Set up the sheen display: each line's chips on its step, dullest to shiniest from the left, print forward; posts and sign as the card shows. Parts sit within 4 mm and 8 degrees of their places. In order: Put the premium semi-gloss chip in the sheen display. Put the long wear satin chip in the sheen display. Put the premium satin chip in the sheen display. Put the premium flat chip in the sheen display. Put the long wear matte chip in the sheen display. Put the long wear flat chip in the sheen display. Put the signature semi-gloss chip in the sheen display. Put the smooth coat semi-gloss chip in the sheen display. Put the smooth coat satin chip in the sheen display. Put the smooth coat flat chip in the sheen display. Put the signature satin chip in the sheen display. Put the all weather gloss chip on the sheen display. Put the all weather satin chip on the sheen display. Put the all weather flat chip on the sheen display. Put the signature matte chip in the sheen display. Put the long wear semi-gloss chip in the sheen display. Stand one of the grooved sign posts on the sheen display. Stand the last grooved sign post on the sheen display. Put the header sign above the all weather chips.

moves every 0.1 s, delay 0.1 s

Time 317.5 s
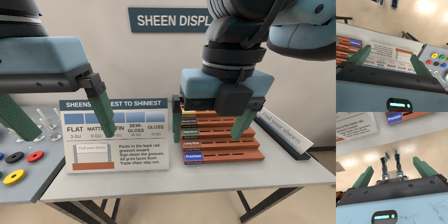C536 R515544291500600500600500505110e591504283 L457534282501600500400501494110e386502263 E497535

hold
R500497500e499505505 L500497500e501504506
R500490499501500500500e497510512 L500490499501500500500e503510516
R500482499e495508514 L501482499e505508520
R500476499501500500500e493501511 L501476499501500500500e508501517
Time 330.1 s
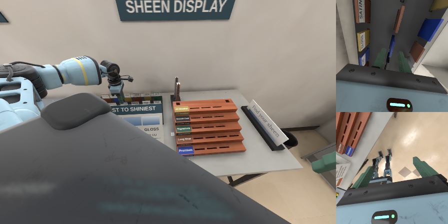C548 R587565261500600500584500445110e629530200 L421621388500600500510500400034e384548323 E533547

hold
hold
L500510500500501500500
L501520501
L501521501
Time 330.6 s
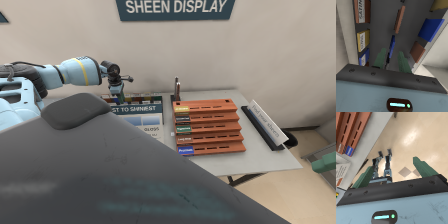C548 R587565261500600500584500445110e629530200 L421622388500600500510500400034e384548324 E533547

L500515500
L499509499
L500505500500500500466
hold
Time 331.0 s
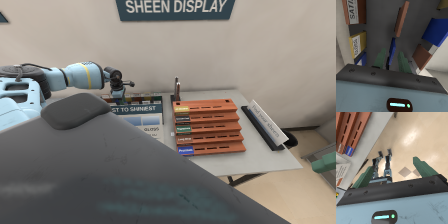C548 R587565261500600500584500445110e629530200 L421630388500600500509500400034e385550325 E533547

hold
hold
hold
hold
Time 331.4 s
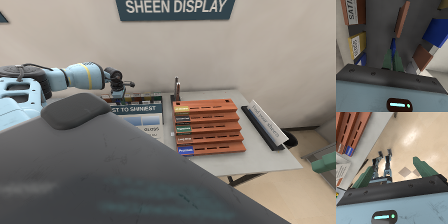C548 R587565261500600500584500445110e629530200 L421631388500600500509500400006e386550325 E533547

L500498500
L500487500
L500474500
L502459499
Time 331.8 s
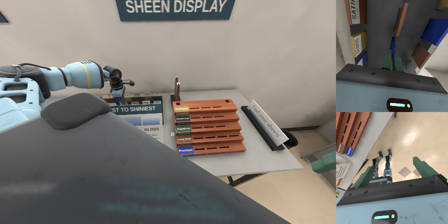C548 R587565261500600500584500445110e629530200 L421627388500600500509500400005e385549325 E533547

L506447498
L512442496
L518443493
L527448488
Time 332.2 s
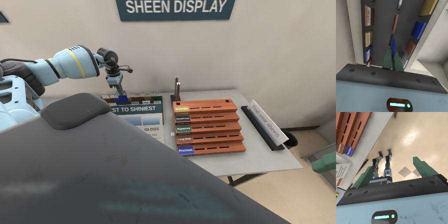C548 R587565261500600500584500445110e629530200 L425604387500600500509500400005e383546322 E533547

L536454484
L544464480e513488511
L551473477
L554484475
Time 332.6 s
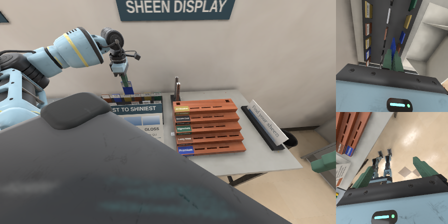C548 R587565262500600500583500445110e629530200 L442586379500600500509500400005e386543326 E533547

L555495474
L556501474
L556505474e530492519
L555509474e533492518
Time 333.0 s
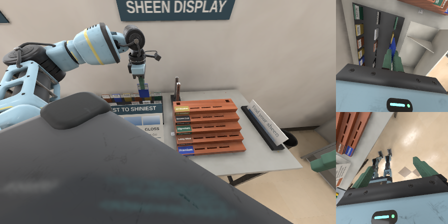C548 R587565262500600500583500445110e629530200 L466584368499600500509500400005e397540333 E533547

L555512475e537496518
L554514475e540498517
L553519475
L554518475
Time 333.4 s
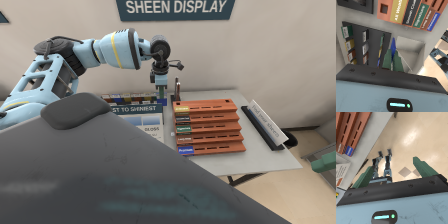C548 R587565261500600500583500445110e629530200 L490590357499600500509500400005e413537341 E533547

L554516475
L553518475
L554518475e553504504
L554518475e555504500
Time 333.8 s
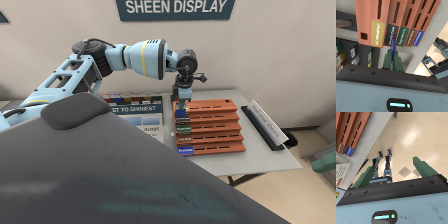C548 R587564261500600500584500445110e629530200 L511596347499600500509500400005e434539346 E533547

L553517476e554506496
L554518475
L554518475
L554518475
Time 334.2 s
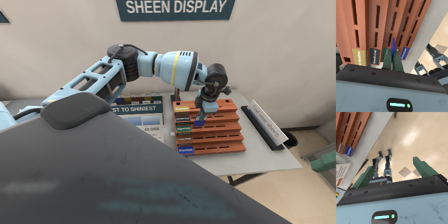C548 R587565262500600500583500445110e629530200 L535604337499600499509499400005e459542345 E533547

L553517476
L552516477
L547516479501500499500
L537518484
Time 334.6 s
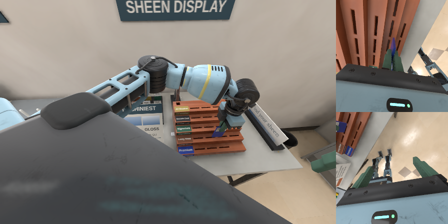C548 R587565262500600500583500445110e629530200 L561613325499600499509499400005e483548336 E533547

L526520489
L513518495
L504515499
L500508501
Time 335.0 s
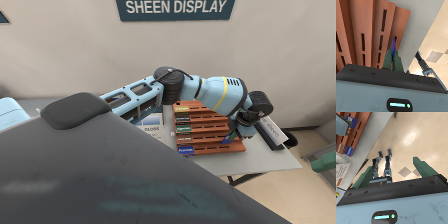C548 R587565262500600500584500445110e629530200 L570621321499600500509500400005e495553328 E533547

hold
hold
L500502495500499500500
L500504491
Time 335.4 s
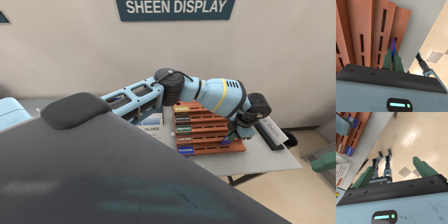C548 R587565262500600500584500445110e629530200 L570622321500600500509500400005e495554327 E533547

L499504493
hold
hold
hold
hold
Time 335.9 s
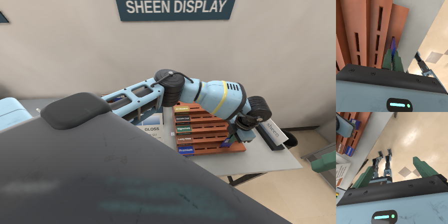C548 R587565262500600500584500445110e629530200 L570623318500600500510500401005e495555327 E533547

L501502501
L501504501
L500505500
L500505499
L500505499
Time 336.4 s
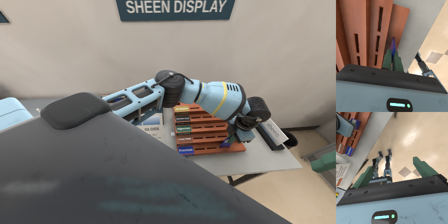C548 R587565262500600500583500445110e629530200 L570625318500600500510500401005e495556327 E533547

L500505500
L500505500
L500506500
L501508500
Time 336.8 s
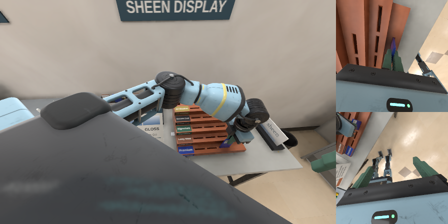C548 R587565262500600500584500445110e629530200 L570626318499600500510500401005e496557327 E533547

L501505501
L500505500
L500504500
hold
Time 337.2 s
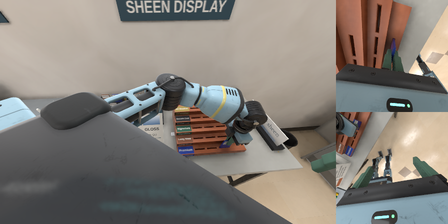C548 R587565262500600500584500445110e629530200 L570629318499600500510500401005e496558326 E533547

hold
L501500500500500500523
hold
L500500500
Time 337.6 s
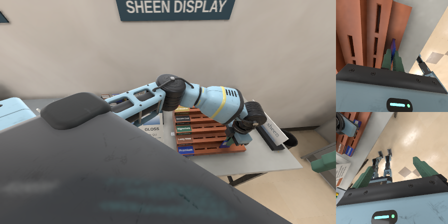C548 R587565262500600500584500445110e629530200 L570630318499600500510500401015e496558326 E533547

hold
L500498501
L500487500
L499473501
